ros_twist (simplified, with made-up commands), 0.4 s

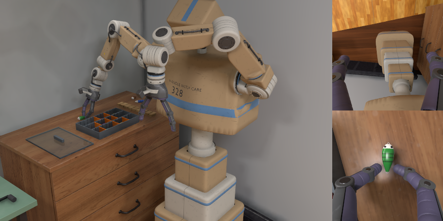R 111 -686 18, 40 -12 -91, -29 -96 0, 19, tips 0 -18 146, 0 17 147. L 401 81 294, 0 0 -100, 0 -100 0, 126, tips 0 75 146, 0 -74 147. Base. Camera 1351 921 856, -71 -59 -38, -64 77 0

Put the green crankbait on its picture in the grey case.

right_twist: {linear: {x: 0.001, y: 0.000, z: -0.004}, angular: {x: 0.00, y: 0.00, z: 0.00}}
right_gripper: {position: 0.010}
right_thumb: {thumb_x: 0.000, thumb_y: 0.010, thumb_z: 0.000}
right_index: {index_x: 0.000, index_y: -0.013, index_z: 0.000}
left_twist: {linear: {x: 0.000, y: 0.000, z: 0.000}, angular: {x: 0.00, y: 0.00, z: 0.00}}
left_gripper: {position: 0.126}
left_thumb: {thumb_x: 0.000, thumb_y: 0.000, thumb_z: 0.000}
left_index: {index_x: 0.000, index_y: 0.000, index_z: 0.000}
cmd_vel: {linear: {x: 0.000, y: 0.000}, angular: {z: 0.000}}
